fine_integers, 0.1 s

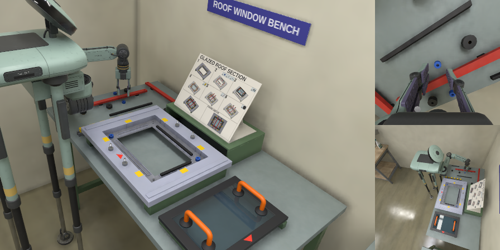R 589 229 73, 0 0 -100, -86 50 0, 40. Base. Camera -259 -1284 953, 57 63 -53, 77 -63 8
58905,22900,7292,-15668,27227,-20,3984,0,0,0

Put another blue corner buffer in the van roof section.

58798,22823,5306,-15677,27233,-26,3985,5,1,0
